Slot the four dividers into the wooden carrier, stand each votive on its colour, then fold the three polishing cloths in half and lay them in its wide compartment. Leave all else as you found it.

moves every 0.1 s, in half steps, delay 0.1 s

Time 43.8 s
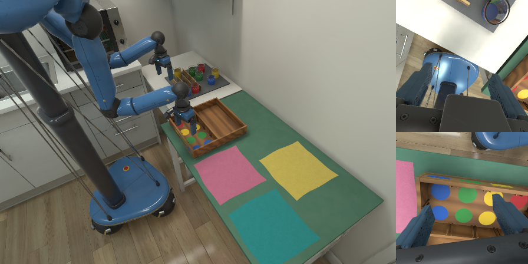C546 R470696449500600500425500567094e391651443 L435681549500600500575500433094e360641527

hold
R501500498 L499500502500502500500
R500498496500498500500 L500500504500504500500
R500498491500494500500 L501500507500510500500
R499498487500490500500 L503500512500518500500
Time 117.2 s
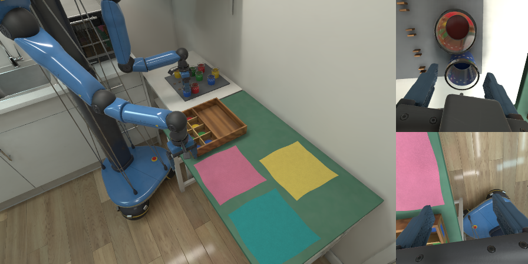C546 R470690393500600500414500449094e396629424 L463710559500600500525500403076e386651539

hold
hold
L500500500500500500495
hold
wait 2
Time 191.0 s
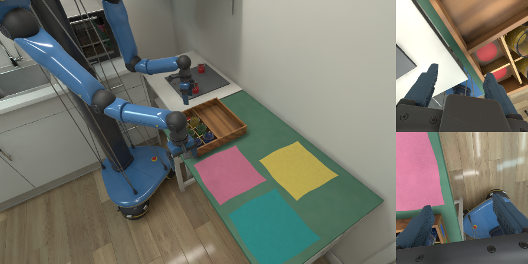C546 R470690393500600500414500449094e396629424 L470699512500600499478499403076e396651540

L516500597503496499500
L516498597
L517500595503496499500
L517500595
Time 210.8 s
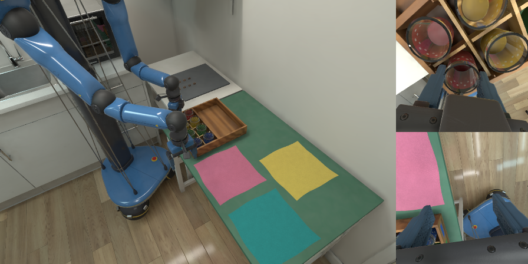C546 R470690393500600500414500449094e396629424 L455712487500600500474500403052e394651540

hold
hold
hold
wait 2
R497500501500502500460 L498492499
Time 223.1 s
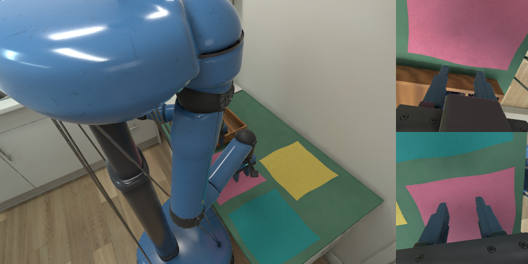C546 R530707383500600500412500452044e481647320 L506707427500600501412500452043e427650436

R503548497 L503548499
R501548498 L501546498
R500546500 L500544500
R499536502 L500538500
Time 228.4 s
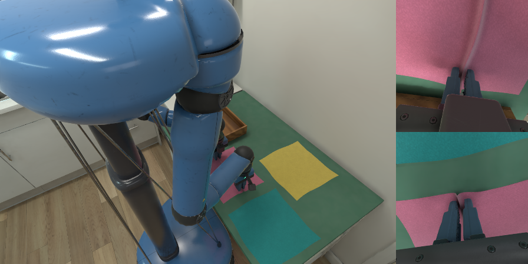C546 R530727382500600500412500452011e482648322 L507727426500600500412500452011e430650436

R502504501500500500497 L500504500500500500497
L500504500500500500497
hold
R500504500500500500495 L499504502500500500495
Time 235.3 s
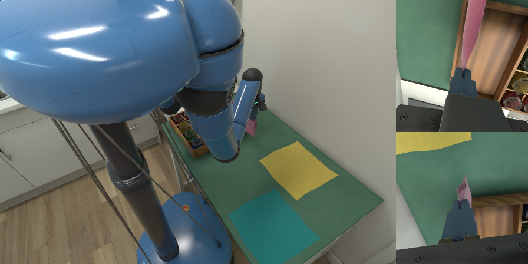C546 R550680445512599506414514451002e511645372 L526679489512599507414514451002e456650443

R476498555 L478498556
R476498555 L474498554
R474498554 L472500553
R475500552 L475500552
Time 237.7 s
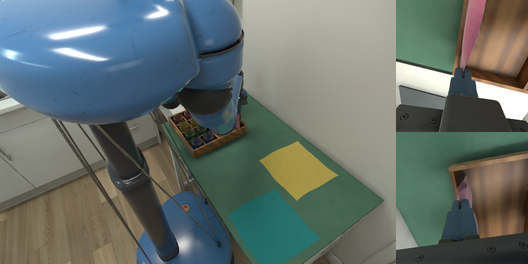C546 R537695475512599507414514451002e510634393 L512695518513599508414515451002e456649451

hold
hold
hold
hold
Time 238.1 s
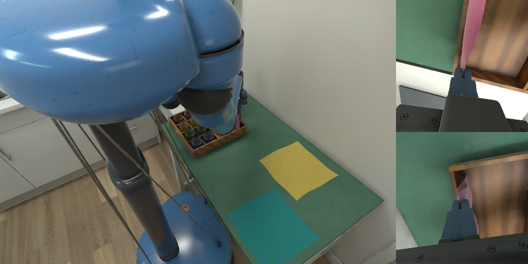C546 R537695475512599507414514451002e510634393 L512694518513599508414515451002e456649451

hold
hold
hold
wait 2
R499502497 L499502497
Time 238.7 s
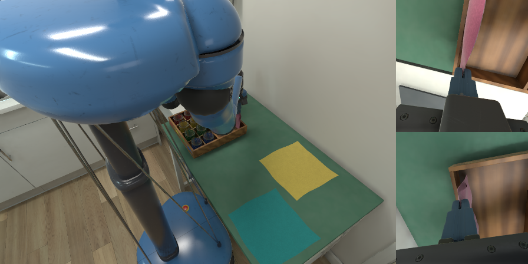C546 R537695475512599507414514451002e510634393 L512694518513599508414515451002e456649451

R495506496 L495506496
R490510493 L492510494
R486514492 L488514493
R484516491 L484516491
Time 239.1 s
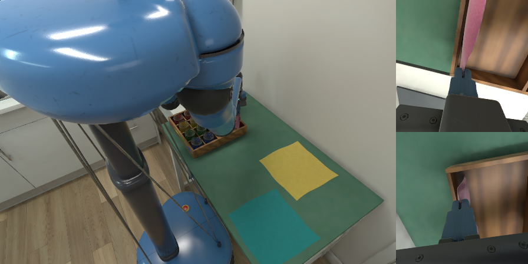C546 R536696474512599507414514451002e510635392 L511696517512599507414515451002e456649450

R484516491 L483516490
R483516488 L481516489
R481514487 L481516489
R481514489 L481516489
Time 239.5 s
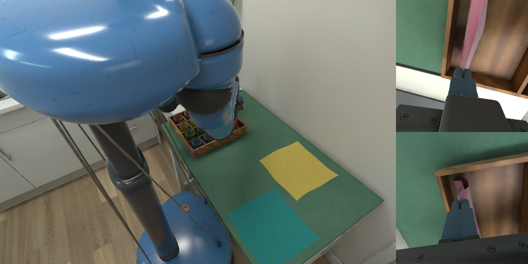C546 R532700472512599507414514451002e508637390 L507700515513599507414515451002e453650447

R481516489 L481514489
R481514489 L483514490
R483514490 L481516489
R483516488 L481516489499500502500
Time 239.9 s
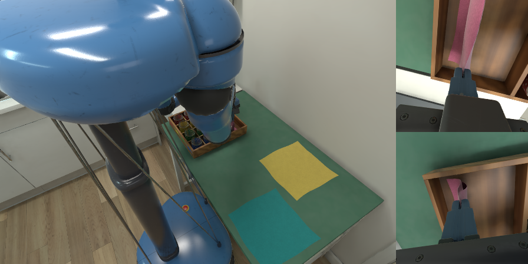C546 R527704469512599507414514451002e506638387 L503704513513599507414515451002e450651443

R481516487 L481516489
R481516489499500502500 L483516490
R481516489 L483516490
R483518490 L483516490499500502500
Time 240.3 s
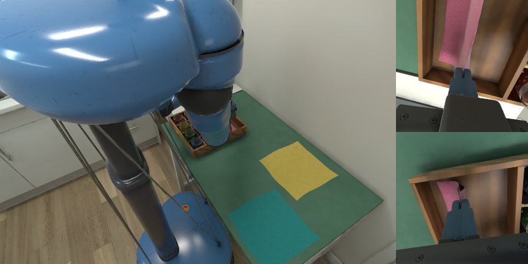C546 R524707467512599507414513451002e504640385 L499707511512599507414514451002e448651440

R483518490 L483518490
R484518491 L483518490
R484518491499500502500 L484518491
R485520489 L484520491499500502500
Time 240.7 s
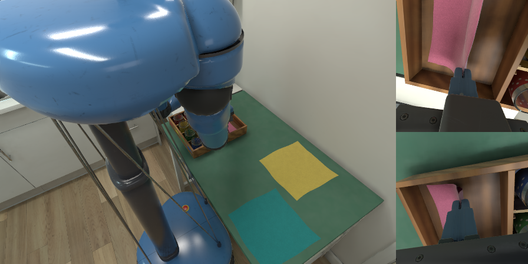C546 R520711465511599506414513451002e503641383 L495711508511599507414513451002e445651437

R484520491499500502500 L484520491
R486520492 L485520494
R486520492 L485520494499500502500
R486522492499500502500 L486522492
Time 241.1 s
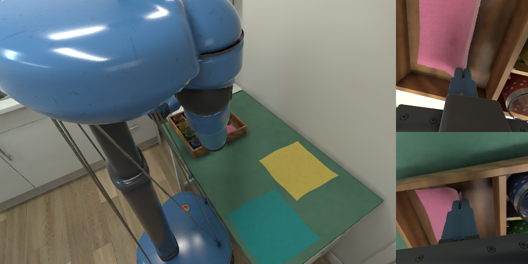C546 R517715463510599506414511451002e502642382 L492715507510599506414512451002e444652435

R486522492 L486522492
R488520493499500502500 L488520493499500502500
R490520493 L489518495
R493514497499500502500 L493514497499500502500
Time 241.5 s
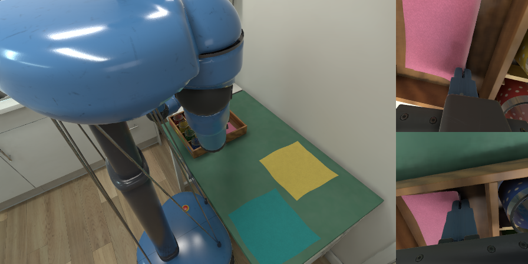C546 R513721461509599505413510451002e501642381 L489721505509599505413510451002e443652434

R495508498 L495510498
R498504499 L498506499
hold
hold
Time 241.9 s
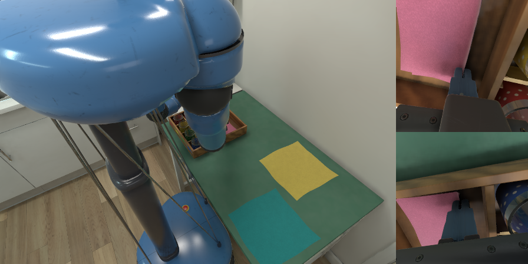C546 R512723461508600505413509451002e501642381 L488723504508600505413510451002e443652433

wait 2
R497498497498500504500 L496500498498500504500
R493498495498500505500 L493500497498500505500
R493500495496500505500 L491498496498500505500
R492500494496500505500 L492498494498500505500
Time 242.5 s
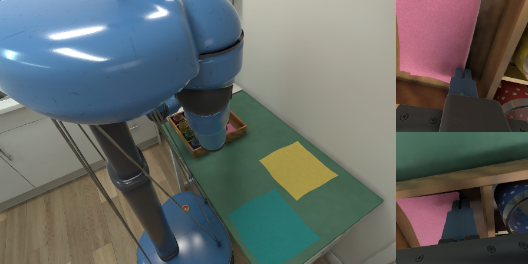C546 R512722460506600504413507451002e501642381 L487723504506600504413507451002e443652434

R492498494498500505500 L493498497498500505500
R493498495498500505500 L493500497498500505500
hold
R498500499
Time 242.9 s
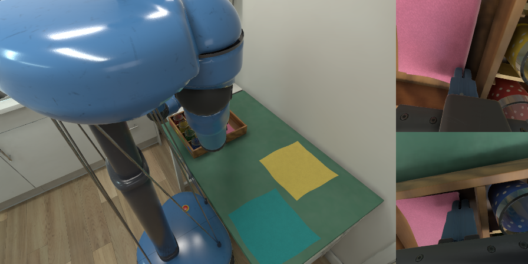C546 R510722459502600502413503451002e501642382 L485722503502600502413503451002e443652434

hold
hold
R502500501500500500512 L502498501500500500511
R505500502 L504498502
R505500502 L505500502
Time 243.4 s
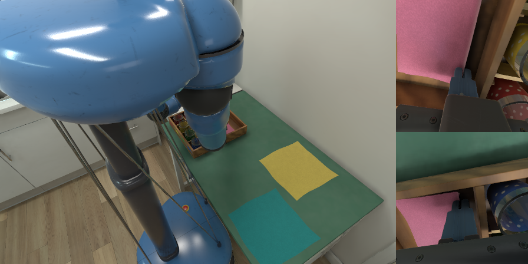C546 R510722459502600501413502451002e501642382 L486722503502600502413502451002e444652434

R505500502 L505502502
hold
hold
hold
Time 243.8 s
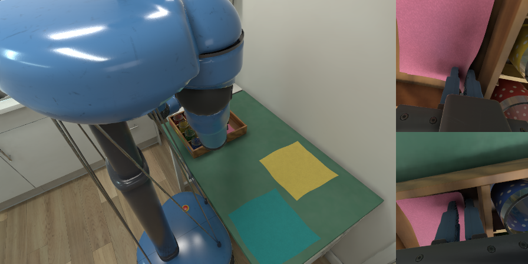C546 R511722460502600501413502451014e502641383 L487722503502600502413502451013e444652435

R498492499 L498492499
R498486499 L498486499
R500484500 L500484500
R500484500 L500484500
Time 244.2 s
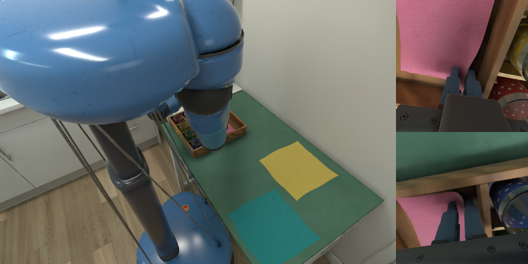C546 R511721460502600501413502451014e502642382 L486721503502600502413503451013e444652435

R500482500 L500482500
R500482500 L500482500
R500482500 L500482500
R500480500 L500480500
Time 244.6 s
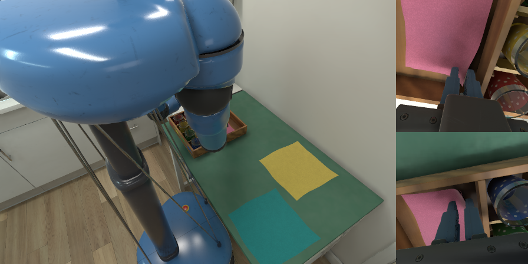C546 R511717460502600501413502451014e502642381 L486717503502600502413502451013e444652434

R502472501 L500474500
R502466501 L502466501499500502500
R502462501499500502500 L504460502
R504458502 L504456502
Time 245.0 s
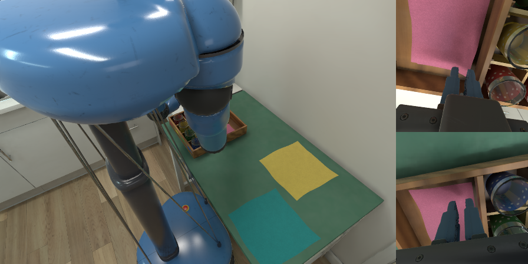C546 R511711460502600501413502451014e502642380 L486711503501600501413502451013e444652434

R504456502497500501500 L504456502497500501500
R504458502 L504458502
R504466502 L502466501499500502500
R502476501 L502476501
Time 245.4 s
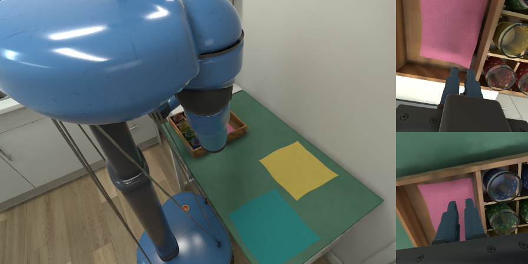C546 R512702460501600500413501450014e502642381 L487702504501600501413501451013e445651436

R500488500 L502488501
hold
hold
R506500496499500502530 L507500494500500500531
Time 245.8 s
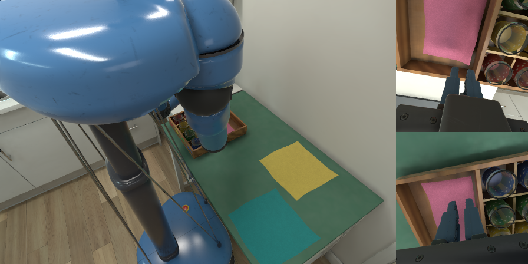C546 R512699460501600500413501450014e502642381 L488699504500600501413500450013e445651437

R516498489 L516500488
R530498476 L530500476
R543500467 L543500467
R558502458 L556500457
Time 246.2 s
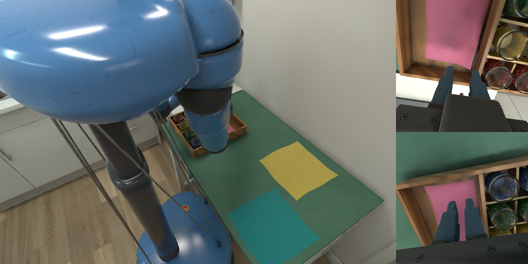C546 R516699458500600500413500450021e503643379 L491699501500600501413500450036e445651437

R567500451 L567500451
R570500446 L571498448
R570500446 L571498448
R571500448 L572500446498502499500
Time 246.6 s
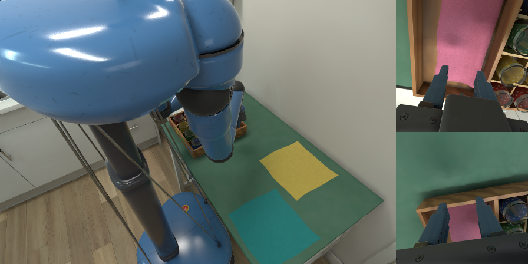C546 R530699447500600500413500450044e507646371 L505699491500600501413500451044e447651437

R571500448501502498500 L572500446
R571500448 L571500448
R570500446 L571500448
R572498446 L572500446
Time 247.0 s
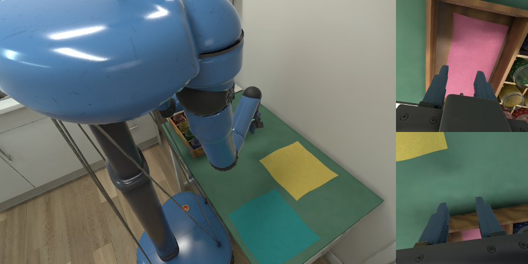C546 R546699436500600501413500451044e509647365 L521699480500600501413500451044e453651440

R572500446 L572498446
R571500448 L572498446
R571500448 L571500448
R571498448 L571500448
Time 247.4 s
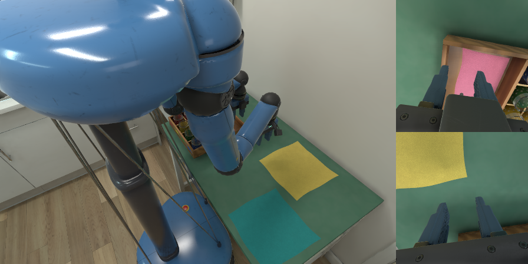C546 R562699424500600501413500451044e513648361 L537699468500600501413500451044e462649441

R569498447 L572498446
R569500447 L572498446500502500500
R572500446498502499500 L571498448
R572498446 L571498448
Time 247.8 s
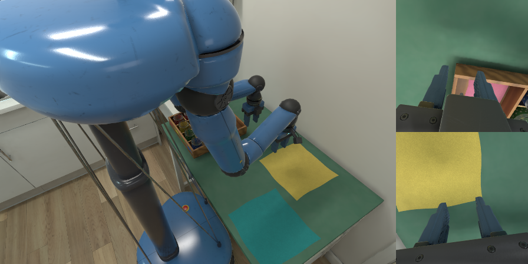C546 R577699413500600501413500451044e518647359 L553699456500600501412500452044e475646440

R571498448 L571500448
R571498448 L571500448
R571500448 L572498446
R571500448 L572498446
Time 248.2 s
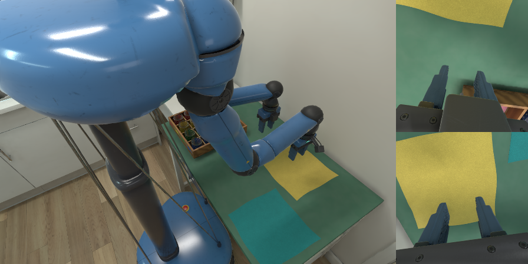C546 R594699401500600500412500452044e526645359 L569699445499600501412500452044e490639438

R568498449 L568498449
R560498454 L559498456
R547498464 L549498463
R533498475 L535498476
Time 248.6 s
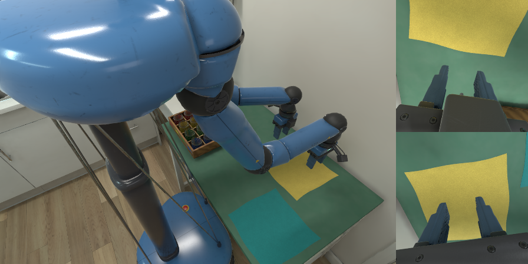C546 R609699390500600500412500452044e535641358 L584699434499600501412500452044e506627434

R520498485 L519498487
R507498494 L507498494
hold
R500500500500502500500 L500500500
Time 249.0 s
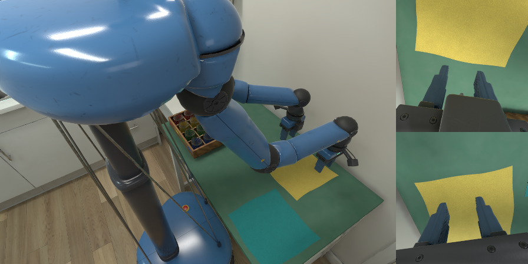C546 R614699386500600500412500452044e539640357 L590699430500600501412500452044e512620432

R500500500
hold
hold
R500508500e500510500 L498508499e497512501
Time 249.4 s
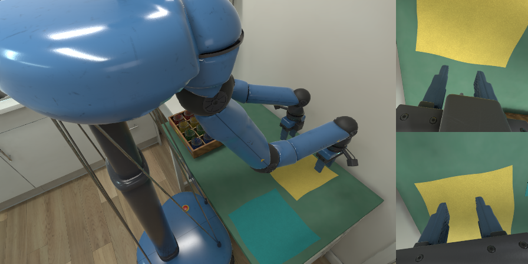C546 R614699386500600500412500453044e539640357 L590699430500600501412500452044e512620432

R498522499e500524500 L498522499e497528501
R498536499e500538500 L498538499e497540501
R500548500e500542500 L500548500e502540501
R502554501e500542500 L502552501e504536500
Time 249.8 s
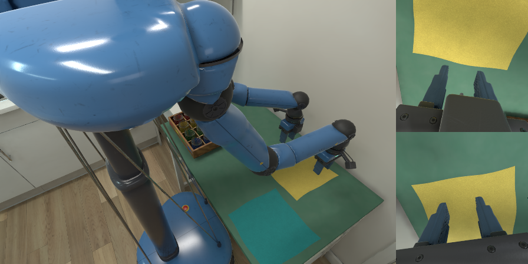C546 R614702386500600500412500453044e539644357 L590703430500600501412500452044e512625432

R502548501e500542500 L502548501e502538501
R500540500e500542500 L500542500e499544502
R498538499e498542499 L500540500e497544501
R498540499e498542499 L500538500e497544501
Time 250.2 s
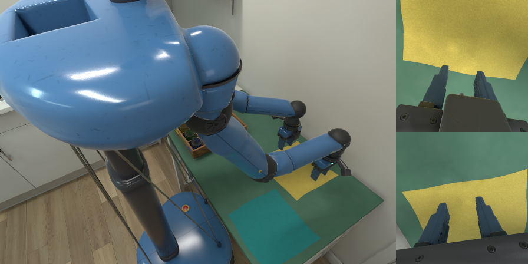C546 R614714386500600500412500453044e539654357 L590715430500600501412500452044e513634432

R500536500e500542500 L500534500e496546500
R500524500e500538500 L500524500e493544501
L500512500
hold
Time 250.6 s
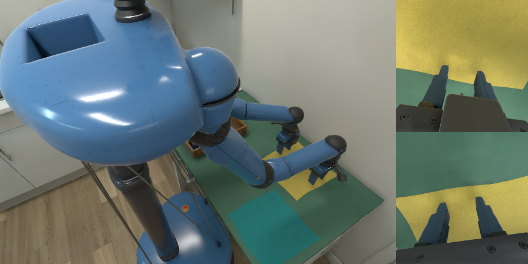C546 R614722386500600500412500453044e539663357 L590722430500600501412500452044e512644432

L498498499
hold
hold
R500508500 L500506500
